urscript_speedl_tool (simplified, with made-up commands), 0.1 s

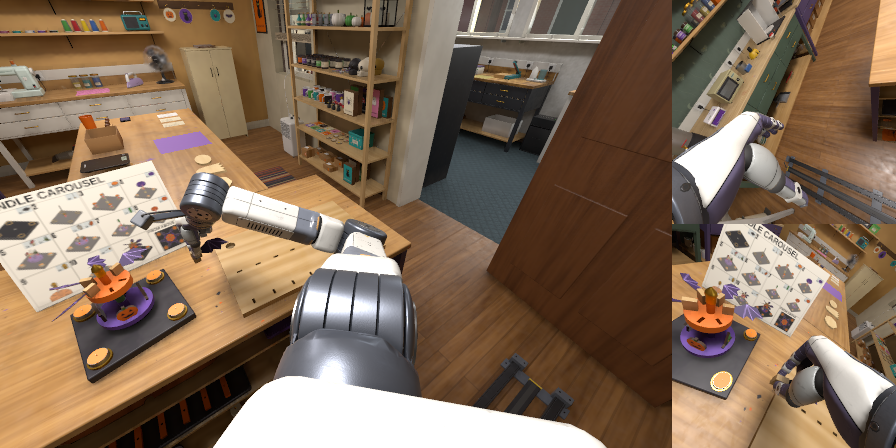R -345 444 473, -13 99 -6, -66 -4 75, 0, tips 15 36 124, 16 56 125, 7 46 63, -10 43 56, -22 41 51. L -549 329 -314, 0 100 0, 99 0 -16, 96, tips 15 12 123, 21 -106 124, 4 -106 125, -13 -107 122, -28 -104 102. Base. Head -81 37. Camera 630, 0 61 80, 100 0 0

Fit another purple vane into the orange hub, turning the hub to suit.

right: speedl(in_tool([0.176, 0.049, 0.013, -0.12, -0.06, 0.84]), a=5)
right: rq_move(255)
right: set_thumb([0.000, 0.000, 0.000])
right: set_index([0.000, 0.000, 0.000])
right: set_middle([0.000, 0.000, 0.000])
right: set_ring([0.000, 0.000, 0.000])
right: set_little([0.000, 0.000, 0.000])
left: speedl(in_tool([0.000, 0.000, 0.000, 0.00, 0.00, 0.00]), a=5)
left: rq_move(0)
left: set_thumb([0.000, 0.000, 0.000])
left: set_index([0.000, 0.000, 0.000])
left: set_middle([0.000, 0.000, 0.000])
left: set_ring([0.000, 0.000, 0.000])
left: set_little([0.000, 0.000, 0.000])
set_base([0.000, 0.000, 0.00])
set_head([0.00, 0.00])
